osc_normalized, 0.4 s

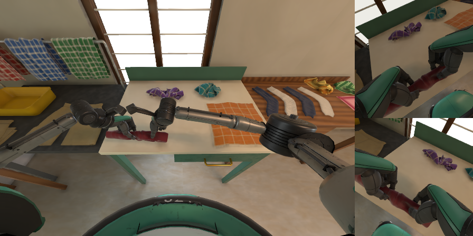R 376 111 933, -30 28 -91, 95 10 -28, 0, tips 16 40 123, 17 55 124, 7 45 63, -10 43 56, -22 42 51. L 372 196 931, -30 -28 -91, -95 10 28, 0, tips 16 -39 123, 16 -54 124, 6 -45 63, -10 -43 56, -22 -42 51. Base. Head 0 48. Camera 96 0 1392, 64 0 -77, 0 -100 0

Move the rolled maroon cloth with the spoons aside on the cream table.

[-0.096, 0.220, -0.064, 0.001, 0.070, 0.000, 1.00, 0.000, 0.000, 0.000, 0.000, 0.000, 0.000, 0.000, 0.000, 0.000, 0.000, 0.000, 0.000, 0.000, 0.000, 0.000, -0.091, 0.223, -0.063, -0.002, 0.070, -0.002, 1.00, 0.000, 0.000, 0.000, 0.000, 0.000, 0.000, 0.000, 0.000, 0.000, 0.000, 0.000, 0.000, 0.000, 0.000, 0.000, 0.000, 0.000, 0.000, 0.000, 0.000]
